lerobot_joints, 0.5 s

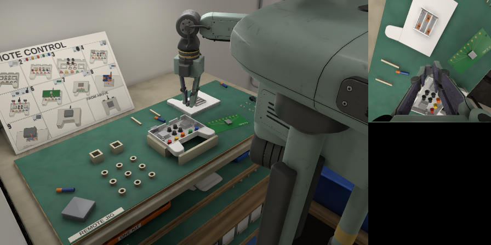R joints 67 110 -78 114 -67 92 104, 648 -41 94, 1 0 -100, -81 -58 0, 16. Torso joints 582. Base. Camera -83 432 551, 72 -44 -53, -53 -85 -1
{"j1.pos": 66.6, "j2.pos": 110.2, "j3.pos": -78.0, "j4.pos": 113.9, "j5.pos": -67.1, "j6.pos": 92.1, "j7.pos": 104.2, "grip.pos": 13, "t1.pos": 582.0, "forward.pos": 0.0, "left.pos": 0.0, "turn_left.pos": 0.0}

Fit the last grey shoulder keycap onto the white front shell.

{"j1.pos": 62.0, "j2.pos": 110.7, "j3.pos": -78.2, "j4.pos": 118.0, "j5.pos": -66.5, "j6.pos": 90.1, "j7.pos": 139.1, "grip.pos": 9, "t1.pos": 582.2, "forward.pos": 0.0, "left.pos": 0.0, "turn_left.pos": 0.0}
